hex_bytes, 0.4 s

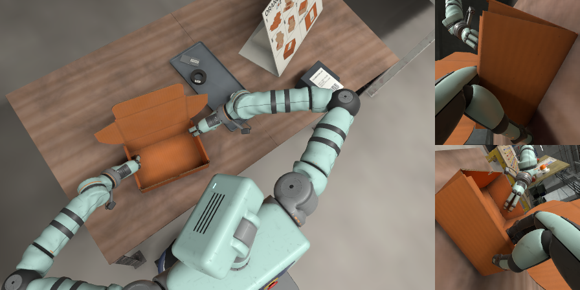R 64 1093 447, -29 95 11, -87 -21 -45, 21, tips 12 24 105, 18 58 106, 3 58 105. L -154 1143 349, -3 81 59, -87 28 -42, 35, tips 10 5 104, 21 -41 103, 3 -44 105. Base. Camera 1179, 11 93 34, 99 -12 0

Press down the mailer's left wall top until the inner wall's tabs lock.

8147D18457B07FF7FFF248008008008017ED7FB8047DC7FC8017E780C80F7FD803C2F800800800800800800800800800800800800
